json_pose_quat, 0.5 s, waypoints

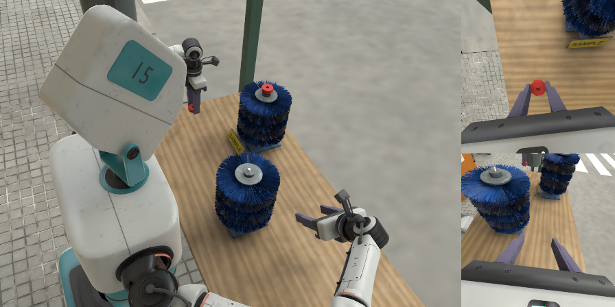R 540 -120 167, 6 70 -71, 100 -9 0, 72. L 437 508 106, 1 1 -100, 4 -100 -1, 38. Base. Camera 15 -522 1078, 34 58 -74, 89 -45 6
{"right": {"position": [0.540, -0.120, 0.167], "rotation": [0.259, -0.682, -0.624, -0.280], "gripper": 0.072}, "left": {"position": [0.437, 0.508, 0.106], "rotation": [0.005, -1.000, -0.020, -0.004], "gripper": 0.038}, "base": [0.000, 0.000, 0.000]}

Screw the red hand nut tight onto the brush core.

{"right": {"position": [0.540, -0.120, 0.166]}, "left": {"position": [0.431, 0.339, 0.201], "rotation": [-0.001, -0.964, -0.266, 0.000], "gripper": 0.028}}
